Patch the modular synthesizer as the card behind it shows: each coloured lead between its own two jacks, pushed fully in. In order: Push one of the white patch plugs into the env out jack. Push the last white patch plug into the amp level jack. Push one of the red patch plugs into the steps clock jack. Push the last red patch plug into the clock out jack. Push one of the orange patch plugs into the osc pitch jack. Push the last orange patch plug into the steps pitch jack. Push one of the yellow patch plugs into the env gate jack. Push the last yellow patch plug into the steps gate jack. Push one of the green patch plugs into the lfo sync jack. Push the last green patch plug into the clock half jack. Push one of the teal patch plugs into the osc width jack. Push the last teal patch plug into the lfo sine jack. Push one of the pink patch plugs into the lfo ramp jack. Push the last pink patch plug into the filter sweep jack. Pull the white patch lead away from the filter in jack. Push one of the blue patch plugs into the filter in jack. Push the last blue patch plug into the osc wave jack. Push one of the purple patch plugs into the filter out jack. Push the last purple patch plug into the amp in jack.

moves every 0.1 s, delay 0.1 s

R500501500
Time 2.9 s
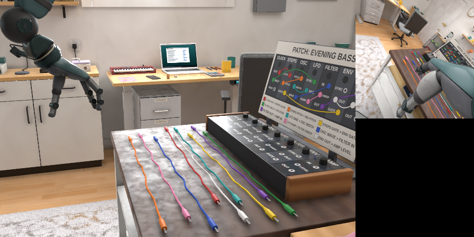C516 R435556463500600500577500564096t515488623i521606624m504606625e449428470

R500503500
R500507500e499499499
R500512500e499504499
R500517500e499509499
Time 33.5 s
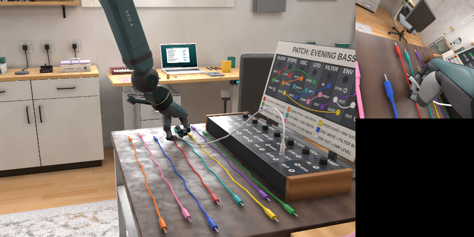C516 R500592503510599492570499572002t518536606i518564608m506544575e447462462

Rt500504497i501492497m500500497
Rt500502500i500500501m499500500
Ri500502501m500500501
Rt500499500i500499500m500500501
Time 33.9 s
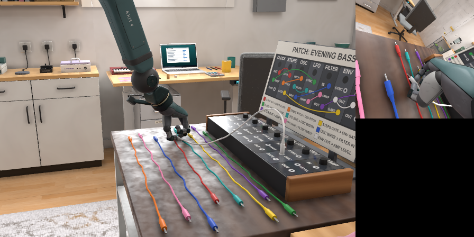C516 R500593503509599491570500572000t518538605i518561606m506543573e447463462

Rt501505496i501492497m500500498
Rt501511493i502486494m500500497
Rt502513492i503486493m500500497
Rt502514492i503486493m500500497
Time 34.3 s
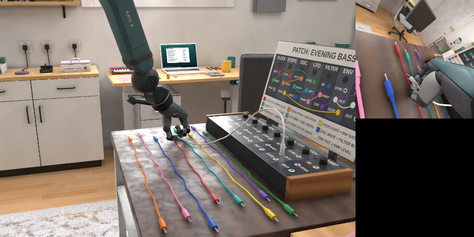C516 R500593503509599491570500572000t518538605i518560606m506543572e447463462

Rm500500497
Ri503486493m500500497
Rt502515491i503485493m500500497
hold
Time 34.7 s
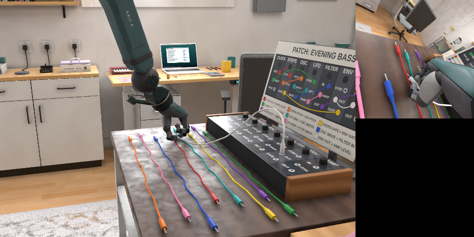C516 R500593503509599491570500572000t518538605i518559606m506543568e447463462

R500501500500500500500m500500497
hold
hold
Rt502517489i503485491m500501498
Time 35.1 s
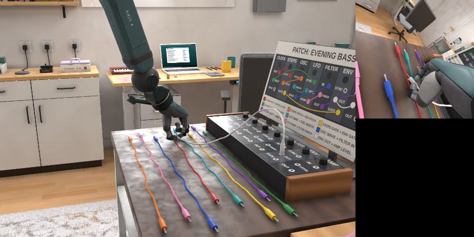C516 R500592503509599492570500572000t518537606i518558607m506544565e447462462

R500501500
hold
hold
hold
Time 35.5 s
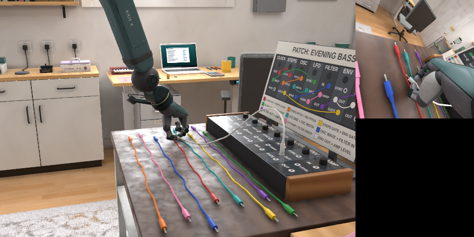C516 R500592503509599491570500572000t518538606i519558607m506544563e447462462

Rm500501499
R500502499t501514491i502487493m500500501
R499504499t500505496i500495497m500499505
R499504499t499496500i499503501m500498510
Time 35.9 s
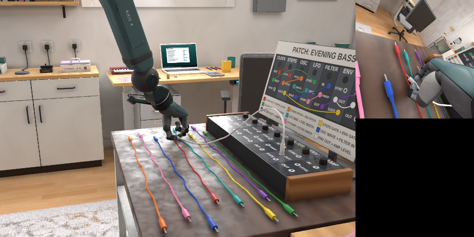C516 R500592503509599491570500572000t518538606i518558607m506545563e447462462

R499504499t499493501i499505501m500499509
Rt499492502i499506502
Rt499492501i499506502
Rt500493501i499506502m500501502
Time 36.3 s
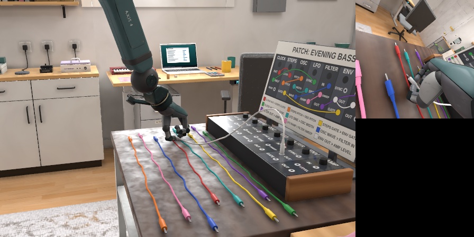C516 R500593503510599492570499572004t518533606i518561606m506543573e447463462

Ri499505502m500500501
R501501499t500496502m500500501
R501497499i499504503
R501492499
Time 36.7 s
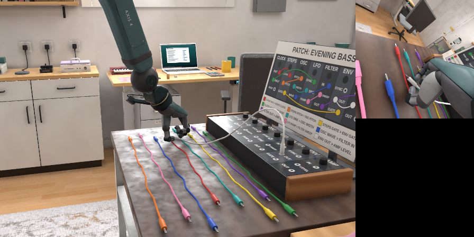C516 R500592503509599491570500572011t517528607i518565608m506543574e447462462

R502486498t500502500i500500501
R503484496500501500500t500503499i500498499
R505485494t500504499i500497498
R505489494500502501500
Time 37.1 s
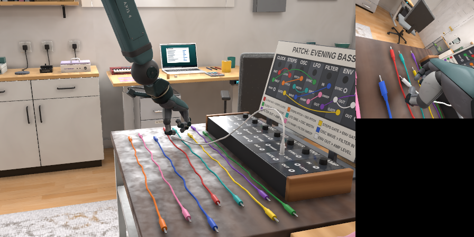C516 R501586502509599491570500571011t517529607i517565609m506543574e445458460

R504493495i500498499
R503496497i500499500
R502498498
R501499499500500500500
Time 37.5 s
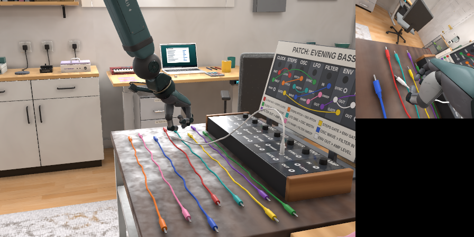C516 R502583500509599491572500570008t517531606i518564608m506543574e445455458

hold
hold
R500502501i500499500
R499506502501502501500t500501499i500498499
R498511504503504502500t501506497i501493497m500500498
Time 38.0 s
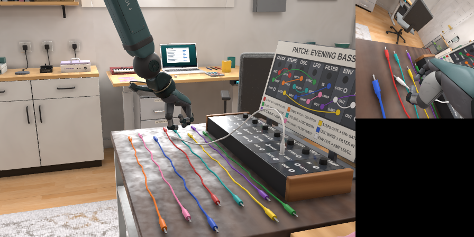C516 R502583500509599491572500570008t517531606i518564608m506543574e445455458

R498516507504506503500t501502499i501497499m500500499
R497519508504506504500t501507498i501494498m500500497
R498518506503505503500t500498502i500503502m500500501
R499515503
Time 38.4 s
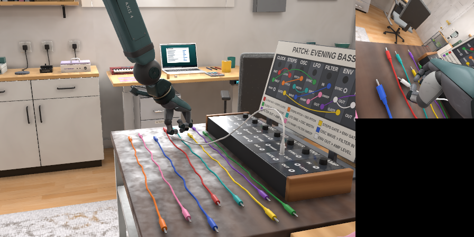C516 R501588503504600495576500564001t518535605i519559606m506543573e446459460

R500510501501501500500i499504502
R500506500
R500503500
R500503500
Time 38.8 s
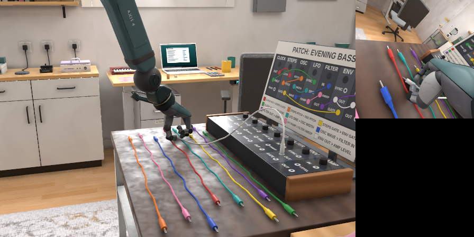C516 R501592503503600497578500563004t518533606i518561607m506543574e447463461

hold
R499503499
R498503498
R497503497
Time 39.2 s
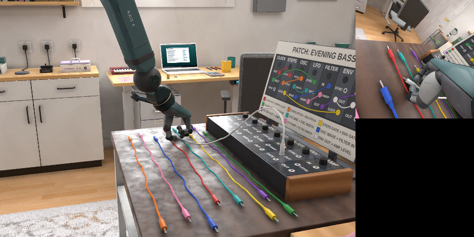C516 R501593503503600497578500563005t518533606i518561607m506543574e447463461

R497504497
R498506498
hold
hold
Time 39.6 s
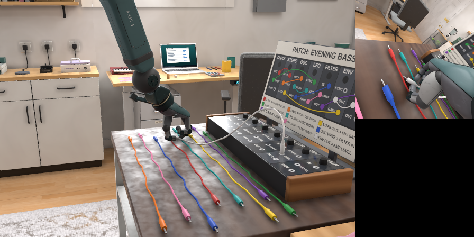C516 R500593503503600497578499562005t518533606i518562607m506543574e447463461

Rt500505500i500501501
hold
hold
hold
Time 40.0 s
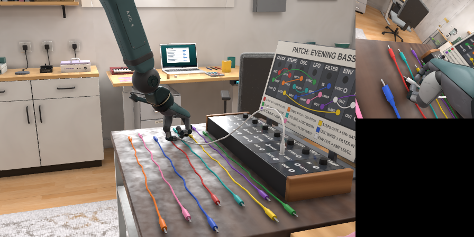C516 R500593503503600497578499562002t518536606i518563607m506543574e447463461

Ri500501501
Rt500496500
Rt500500498i500497499m500500499
Rt501507495i501491497m500500497
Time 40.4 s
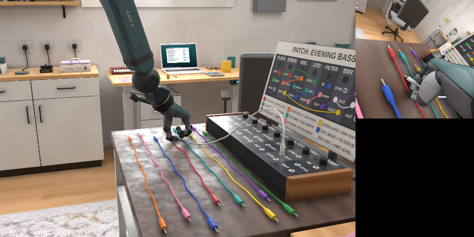C516 R500593503503600497578499562001t518537606i518563606m506543574e447463461

Rt502514492i503486494
Rt502514492i503486494m500500497
Rm500500497
Rm500500497
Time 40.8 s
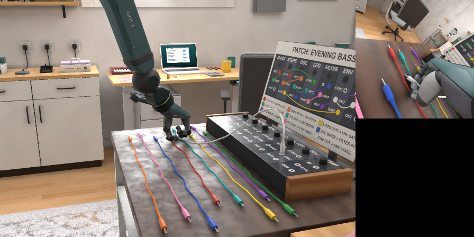C516 R500593503503600497578500562000t519540604i521559605m506543571e447463461

Rt501512493i497488494m500500497
Rt501513493m500500497
Ri498487494m500500497
hold
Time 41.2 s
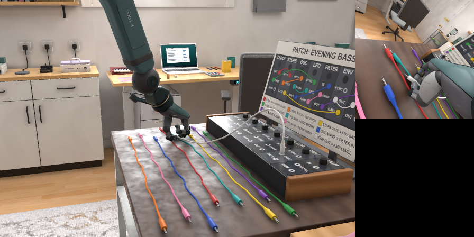C516 R500593503503600497578500563000t518540604i518559605m507543567e447463461

Ri502486493m500500497
hold
R499498499499499500500t502511494i498488495m500501498
R500490498499498499500t502510495i500489495
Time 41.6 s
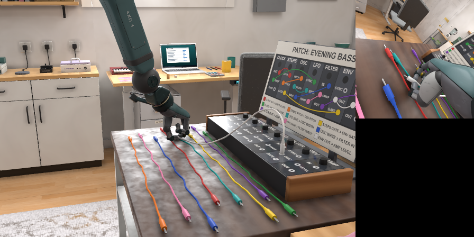C516 R500593503503600497578500562000t517540604i521558606m507543564e447463461

R501480495499497497500m500501499
R501472491499497496500i502490494
R502470484498497495500t501510495
R503471477498498495500t501509495i500490495
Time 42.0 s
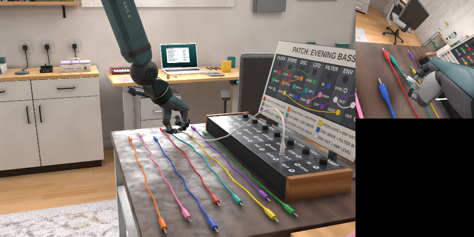C516 R500585501507600496576498565000t518540605i520558607m507545563e445456458

R504473471497499494500
R505474467497499494500
R507477462496499493500i502491495
R508480457495500493500
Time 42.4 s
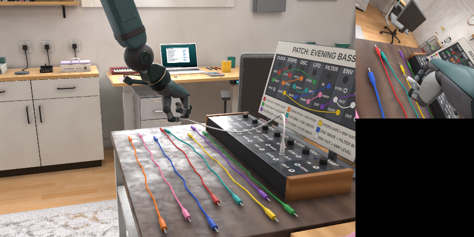C516 R502573490515599493574493567000t518540605i518558608m507545562e441446451

R509484453495500492500
R511487451494501491500
R512491449493501491500
R512493447493502492500
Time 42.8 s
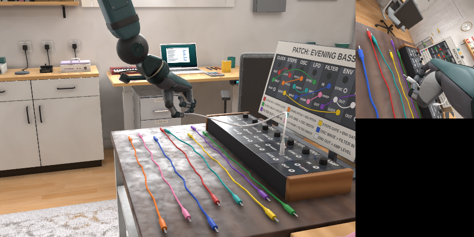C516 R506565471527595486573489568000t518540605i519558608m507545562e439439441

R512495446492502492500
R513496446492502491500
R516496447491502491500
R520496448490502491500
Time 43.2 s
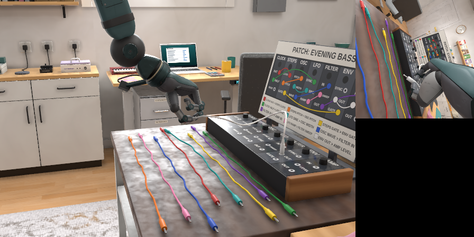C516 R511562450538589475573488567000t518540605i519558608m507545562e441437432

R525495452488501491500
R531494456487499491500
R538493464486498491500
R544491473486496491500
